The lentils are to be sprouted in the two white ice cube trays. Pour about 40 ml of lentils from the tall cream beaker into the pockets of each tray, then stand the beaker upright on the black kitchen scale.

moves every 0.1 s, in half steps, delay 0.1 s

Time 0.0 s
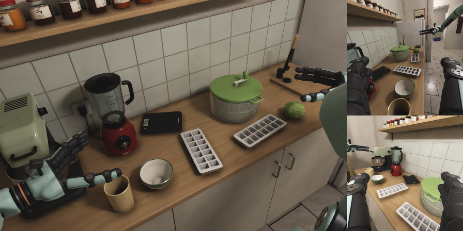C537 R608617439404507528528500596152t500408677i515590678m485590678e635567354 L435618368574507567567505426152t500592677i515409678m485409678e441566271

hold
R488502499499498494500t500504500i500497500m500497500 L497500498
R468504497499494487500t500507500i500493500m500493500 L494498495500498500500
R440506494500490480500t500510500i500490500m500490500 L484496491500496500500
R418510490499488474500t500510500i500490500m500490500 L476494485500492500500
R404512490498486472500t500509500i500490500m500490500 L470492481500490500500
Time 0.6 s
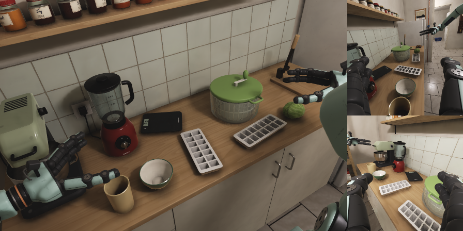C537 R600618438404517523523498597141t500417677i515581679m485581679e632565352 L433617367572507569569505427152t500592677i515409678m485409678e441566270

R397514489499488474500t500507500i500496500m500496500 L466492475500490500500
R394514490499490477500t500499499i500497499m500497499 L463490473500490500500
R392516489498492479500t500499499 L462490470500488500500
R392516486497492480500t500501500 L462490470500488500500
R394516483498492482500t500502500i500498500m500498500 L463492469500488500500
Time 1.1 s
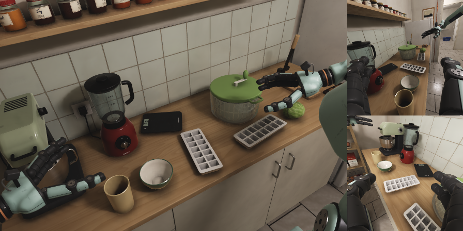C537 R572623435408537513512496599128t500423676i515573678m485573678e625560346 L424615360565507576576505435152t500592677i515409678m485409678e443565266

R395516481500492483500t500506501i500495501m500495501 L468492472500490500500
R395516478500492483500t500501500i500500501m500500501 L473492476500490500500
R394516476499494484500i500501500m500501500 L478494482500492500500
R397518472499494484500 L485496487
R397518468501494486500 L490498493500498500500
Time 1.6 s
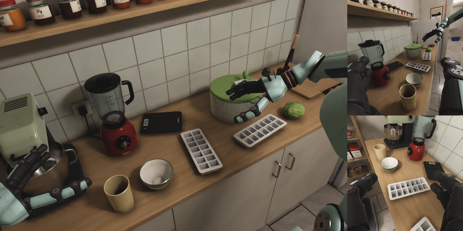C537 R544628429414551506504496600124t500426677i515572678m485572678e622559345 L416613353558507581581505442152t500592677i515409678m485409678e445564263

R399518466501494486500i500501500m500501500
R399518462501494486500
R400518460498494486500
R401518456498494486500
R402518454499494487500
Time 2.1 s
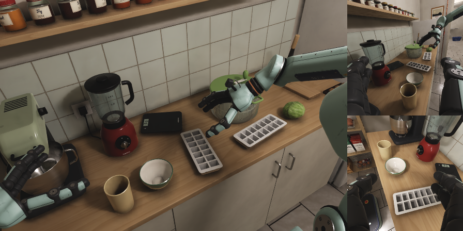C537 R517633419421562500498497600125t500426677i515573678m485573678e619559349 L415613353557507582582505442152t500592677i515409678m485409678e445564262

R404518453501494488500
R405518451499494487500
R406518449499494487500e468514551
R406518449499494487500
R407516448500494490500
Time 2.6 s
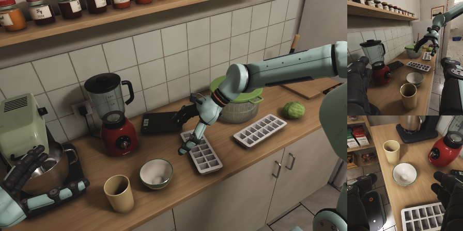C537 R492638406429571495491497600125t500426677i515573678m485573678e613562361 L415613353557507582582505442152t500592677i515409678m485409678e445564262

R405518446500494490500
R406522449498496489500
R407526450499496487500
R409534452500496490500
R412542454500496493500
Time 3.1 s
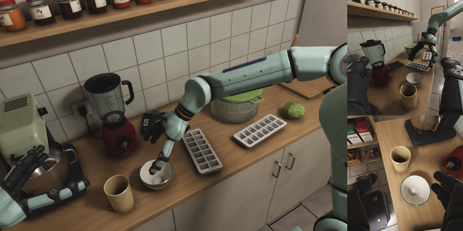C537 R467645392438578491486500599125t500426677i515573678m485573678e594565371 L415613353557507582582505442152t500592677i515409678m485409678e445564262

R425548463501498496500
R442550475
R459544485500500500500
R476534492
R490522497
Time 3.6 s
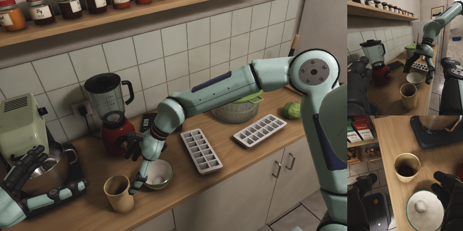C537 R451657384441580490484500599125t500426677i515573678m485573678e574570376 L415613353557507582582505442152t500592677i515409678m485409678e445565262

hold
hold
hold
R499502502t500501500
R487518498t500504500i500497500m500497500
R472536497t500505500i500496500m500496500
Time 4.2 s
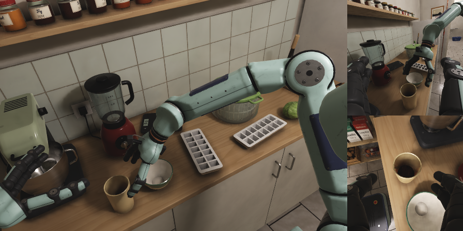C537 R450659384441580490484500599125t500426677i515573678m485573678e572571376 L415613353557507582581505442152t500592677i515409678m485409678e445565262

R455556494i500495500m500495500 L500500500
R445568495i500495500m500495500
R447566494t500502500i500495500m500495500
R457554494i500495500m500495500
R469538495t500503500i500495500m500495500
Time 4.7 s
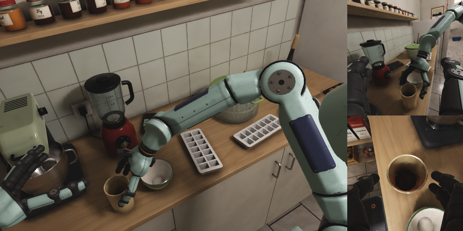C537 R438673383441580490484501599114t500431677i515567678m485567678e559578380 L415613353557507582582505442152t500592677i515409678m485409678e445564262

R480526498t500503500i500495500m500495500
R490512500t500503500i500495500m500495500
R497504500t500504500i500495500m500495500
Rt500504500i500495500m500495500
Rt500504500i500495500m500495500
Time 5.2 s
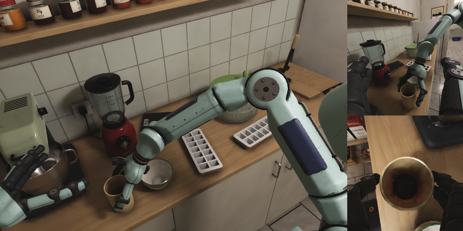C537 R433679382441580490484500599102t500435677i515560678m485560678e552581380 L415613353557507582581505442152t500592677i515409678m485409678e445564262

Rt500504500i500495500m500495500
Rt500504500i500495500m500495500
Rt500504500i500495500m500495500
Rt500504500i500495500m500499500
Rt500504500i500495500
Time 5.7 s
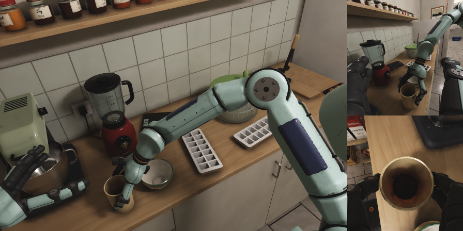C537 R433679382441580490484500599090t500441677i515553678m485553678e553581380 L415613353557507582581505442152t500592677i515409678m485409678e445564262

R501500498t500504500i500501500m500501500
Rt500505500i500501500
Rt500505500
Rt500505500
Rt500505500
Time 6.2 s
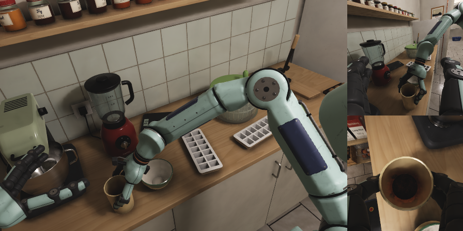C537 R434679382441580490484500599082t500448677i515552678m485554678e553581380 L415613353557507582581505442152t500592677i515409678m485409678e445564262

Ri500497500m500497500
Rt500512498i500490499m500490499
Rt500520497i500483499m500483499
Rt500522496i500482498m500483498
Rt500524496i500481498m500481498
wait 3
R502498501
hold
hold
R500496500
R502484501
R506468502500502500500
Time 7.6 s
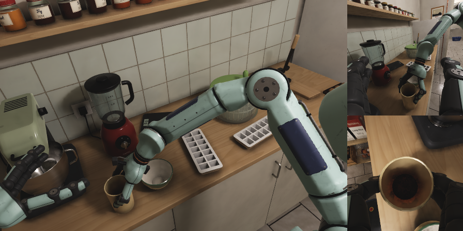C537 R434679382441580490484500599077t500451676i515549678m485551678e553581380 L415613353557507582581505442152t500592677i515409678m485409678e445565262

R508448503500506497500e519478487
R509430504496510495500e518472478
R512420511493520490500e514466463
R515420513489528485500
R521424515487532483500
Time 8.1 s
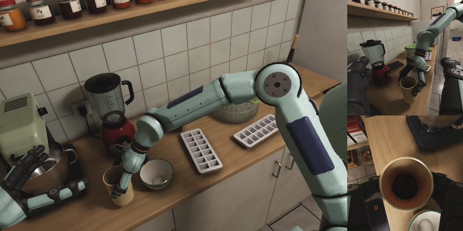C537 R436666384443582493492504600077t500451676i515549678m485551678e557575375 L415613353557507582581505442152t500592677i515409678m485409678e445564262

R529430521485534484500
R541442529485534484500
R549452535483534485500
R556466538484534488500
R561476542484532488500
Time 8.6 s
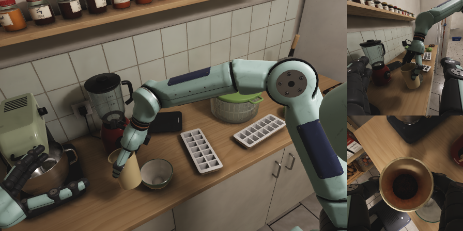C537 R445649390454589496524516596077t500451676i515549678m485551678e560569367 L415613353557507582581505442152t500592677i515409678m485409678e445564262

R566488542482532487500
R564494544481532489500
R567498544480534490500
R569500545480534493500
R570500543479532495500
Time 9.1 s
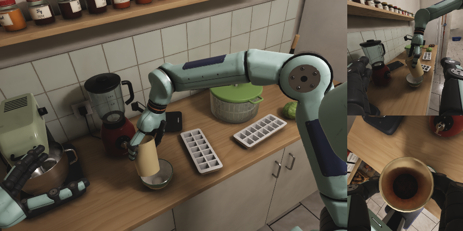C537 R461646402461592494553527580077t500451676i515549678m485551678e568567368 L415613353557507582581505442152t500592677i515409678m485409678e445564262

R570500543479532495500
R568500542478532496500
R570502543480532498500
R570502543478532499500
R570502543478534499500
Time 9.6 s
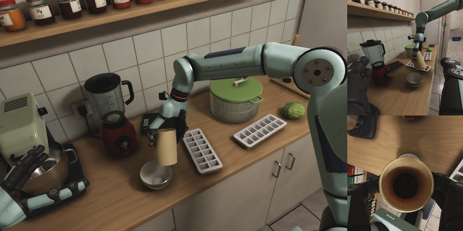C537 R480647413461591488575538554077t500451676i515549678m485552678e578566370 L415613353557507582581505442152t500592677i515409678m485409678e445564262

R571500542479534502500
R572500540479532502500
R574502541479532505500
R574502541479532505500
R575502539480532508500
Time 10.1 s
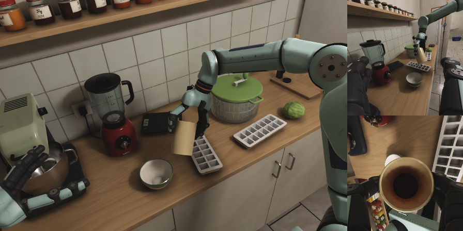C537 R498648424455588484585548521076t500451676i515549678m485552678e588565372 L415613353557507582581505442152t500592677i515409678m485409678e445564262

R575502537480532508500
R575504537481534509500
R572508537480532510500
R573512535482532512500
R573516535482532512500
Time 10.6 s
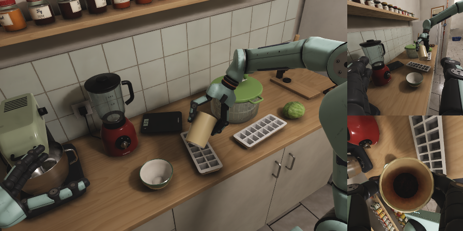C537 R518649434443581484582555486076t500452676i515549678m485552678e599565372 L415613353557507582581505442152t500592677i515409678m485409678e445564262

R573522533483534513500
R571526532485534514500
R569532530485532517500
R568536529487532518500
R564540527487534518500
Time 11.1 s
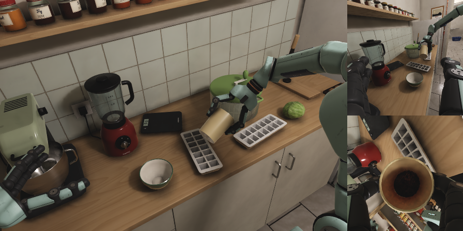C537 R538656444429570493564561452076t500452676i515549678m485552678e609567373 L415613353557507582581505442152t500592677i515409678m485409678e445564262

R562544523488534516500
R561548522490532517500
R556550521492532519500
R549546518493528517500
R539536514495524514500
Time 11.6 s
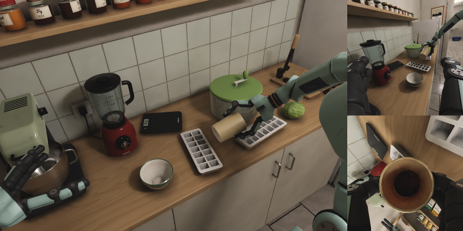C537 R552667451419559509539563433076t500452676i515549678m485552678e614570376 L415613353557507582581505442152t500592677i515409678m485409678e445564262

R527524510497518510500e520514510
R518516506497512508500
R510508503499506504500
hold
hold
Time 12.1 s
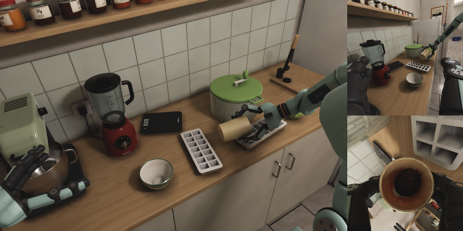C537 R559674454417552519523564426076t500452676i515549678m485552678e618574378 L415613353557507582581505442152t500592677i515409678m485409678e445564262

hold
hold
hold
hold
R498498499
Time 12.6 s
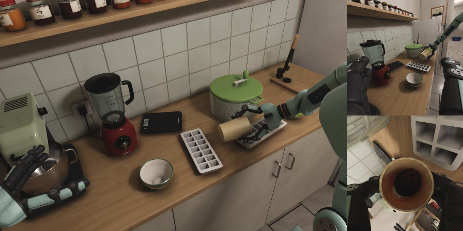C537 R559674453417552519523564427076t500452676i515549678m485552678e618574378 L415613353557507582581505442152t500592677i515409678m485409678e445565262

hold
hold
hold
R507508510494496515500
R513518519489492529500
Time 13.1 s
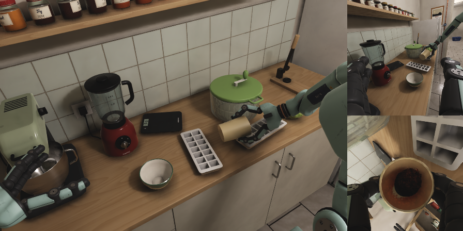C537 R558674453416551519522564426076t500452676i515549678m485552678e618573378 L415613353557507582581505442152t500592677i515409678m485409678e445565262

R517520517491494530500
R511508508494498525500
R506498499496500519500
R506500499495500516500
hold
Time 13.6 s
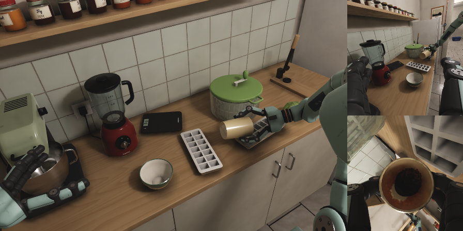C537 R561676456406533513511562423076t500452676i515549678m485552678e622585390 L415613353557507582581505442152t500592677i515409678m485409678e445564262

R504500501499500504500
hold
hold
hold
R500498500
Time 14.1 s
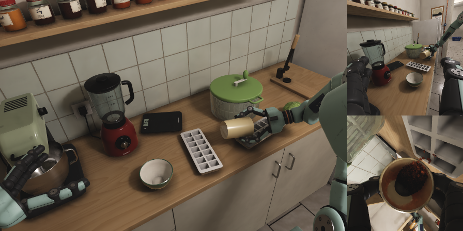C537 R562677456405530513510562422076t500452676i515549678m485552678e623587391 L415613353557507582581505442152t500592677i515409678m485409678e445565262

hold
hold
R504500501497500508500
R509500501495500516500
R510500503496500519500
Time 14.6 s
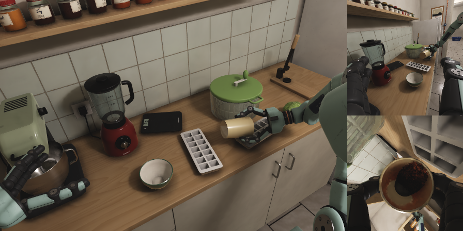C537 R562676456405527512508562422076t500452676i515549678m485552678e623587392 L415613353557507582581505442152t500592677i515409678m485409678e445565262

R508496503495500516500
hold
R498498499
R498500499501500498500
hold
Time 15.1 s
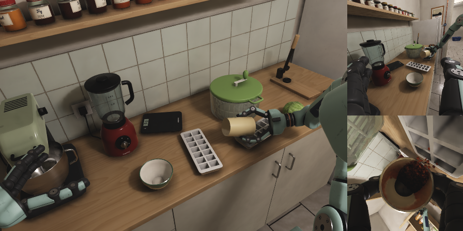C537 R563676457403519512502560420076t500452676i515549678m485552678e626592395 L415613353557507582581505442152t500592677i515409678m485409678e445564262

hold
hold
hold
hold
hold
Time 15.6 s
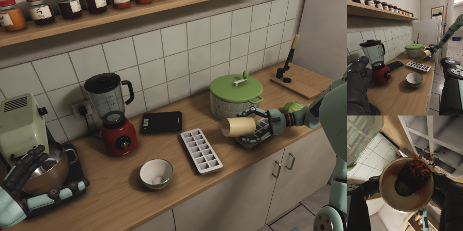C537 R563676457403520512503560420076t500452676i515549678m485552678e626592395 L415613353557507582581505442152t500592677i515409678m485409678e445565262

hold
hold
hold
hold
hold
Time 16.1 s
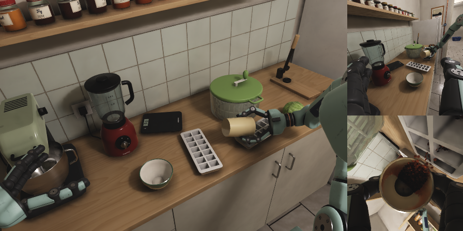C537 R563676457403520512503560420076t500452676i515549678m485552678e626592395 L415613353557507582581505442152t500592677i515409678m485409678e445565262

hold
hold
hold
hold
hold
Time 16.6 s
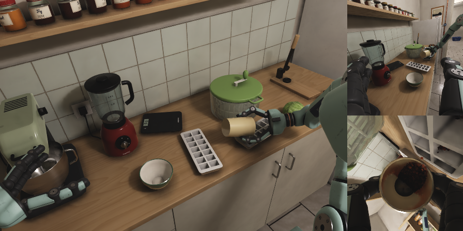C537 R563676457403520512503560420076t500452676i515549678m485552678e626592395 L415613353557507582581505442152t500592677i515409678m485409678e445565262

hold
hold
hold
hold
hold
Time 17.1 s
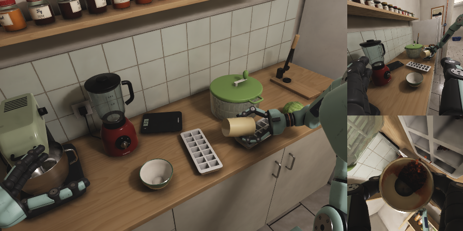C537 R563676457403520512503560420076t500452676i515549678m485552678e626592395 L415613353557507582581505442152t500592677i515409678m485409678e445565262

hold
hold
hold
hold
R501498498499500504500
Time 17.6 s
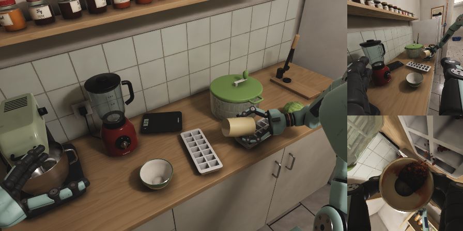C537 R563676457403520512503560420076t500452676i515549678m485552678e626592395 L415613353557507582581505442152t500592677i515409678m485409678e445565262

hold
R502498501
hold
R500498500499500502500
hold
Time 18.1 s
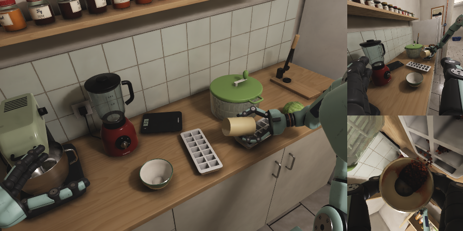C537 R563676457402518512502560420076t500452676i515549678m485552678e626592395 L415613353557507582581505442152t500592677i515409678m485409678e445565262

hold
hold
hold
hold
hold
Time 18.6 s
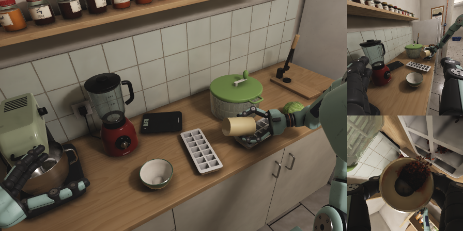C537 R563676457402518512502560420076t500452676i515549678m485552678e626593395 L415613353557507582581505442152t500592677i515409678m485409678e445565262

hold
hold
hold
R492498497503500485500
R486498495507500470500
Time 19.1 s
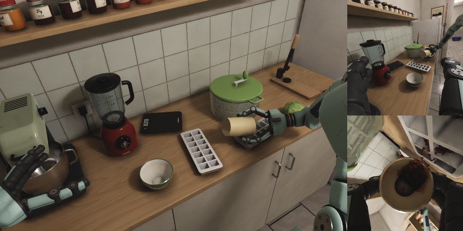C537 R563676457403519512502560420076t500452676i515549678m485552678e626593395 L415613353557507582581505442152t500592677i515409678m485409678e445565262

R484494495508500469500
R488496496506500475500
R496498499
hold
R501498498500500500500
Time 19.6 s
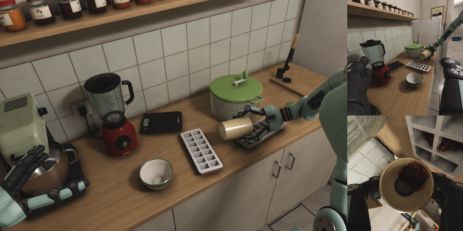C537 R560676456409538513515562423076t500452676i515549678m485552678e621583389 L415613353557507582581505442152t500592677i515409678m485409678e445565262

hold
R500498500
hold
hold
R491492496501498496500
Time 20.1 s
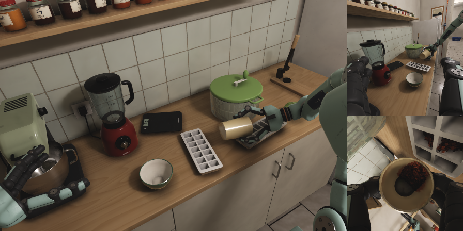C537 R560676456409538513515562423076t500452676i515549678m485552678e621583388 L415613353557507582581505442152t500592677i515409678m485409678e445565262

R478486489501498491500
R462478485505496486500
R448476480506494482500
R430474474505492484500
R417478467503490485500
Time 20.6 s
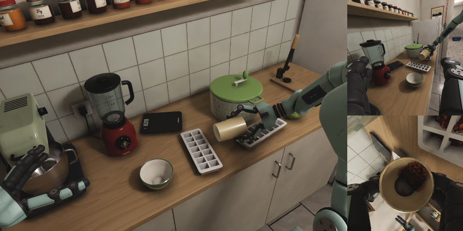C537 R551673453413548511525563426076t500452676i515549678m485552678e617577383 L415613353557507582581505442152t500592677i515409678m485409678e445564262

R410484464501490491500
R407490465500490497500
R405498464500488500500
R405502464500488503500
R408506463497490508500
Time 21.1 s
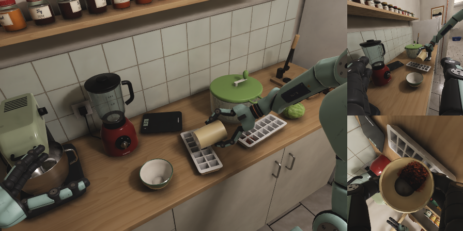C537 R527670443415553504536562430076t500452676i515549678m485552678e609572380 L415613353557507582582505442152t500592677i515409678m485409678e445564262

R414510465495490511500
R429516471493492517500
R444518479492494519500
R462516485493496517500
R473510490495496514500
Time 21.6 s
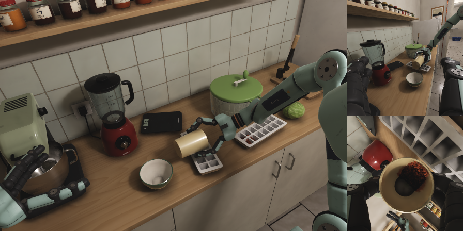C537 R507674435410542494534562429076t500452676i515549678m485552678e601577388 L415613353557507582582505442152t500592677i515409678m485409678e445564262

R486504495497498508500
R497500498
hold
hold
hold
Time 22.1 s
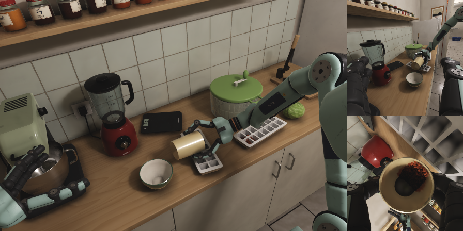C537 R505675434408538493532563429076t500452676i515549678m485552678e600580391 L415613353557507582581505442152t500592677i515409678m485409678e445565262

hold
R502500501499500502500
R505504511496500509500
R509510519493500517500
R512510518490500520500
